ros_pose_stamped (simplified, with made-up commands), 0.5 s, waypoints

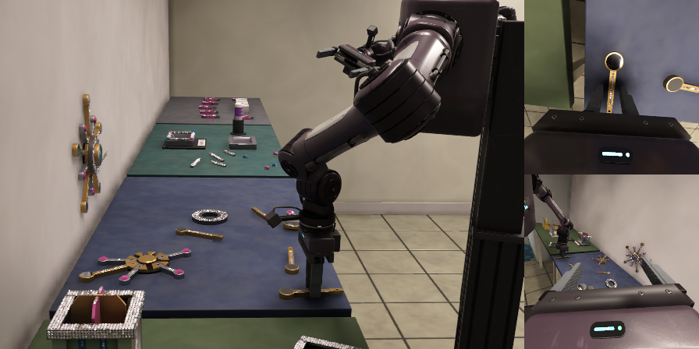R 330 -345 398, 40 91 -7, 85 -35 39, 110. L 238 294 20, 0 0 -100, 41 -91 0, 30. Base. Camera 36 1344 539, 28 -92 -27, -96 -29 3
right_pose: {position: {x: 0.3300, y: -0.3445, z: 0.3979}, orientation: {x: -0.521, y: -0.513, z: -0.634, w: 0.250}}
right_gripper: {position: 0.1100}
left_pose: {position: {x: 0.2385, y: 0.2941, z: 0.0203}, orientation: {x: 0.978, y: 0.210, z: 0.000, w: 0.001}}
left_gripper: {position: 0.0302}
base: {forward: 0.0000, left: 0.0000, turn_left: 0.000}

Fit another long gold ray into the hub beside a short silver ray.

right_pose: {position: {x: 0.3295, y: -0.3447, z: 0.3979}, orientation: {x: -0.521, y: -0.513, z: -0.635, w: 0.251}}
left_pose: {position: {x: 0.2377, y: 0.2947, z: 0.0163}, orientation: {x: 0.978, y: 0.210, z: 0.001, w: 0.002}}
left_gripper: {position: 0.0002}
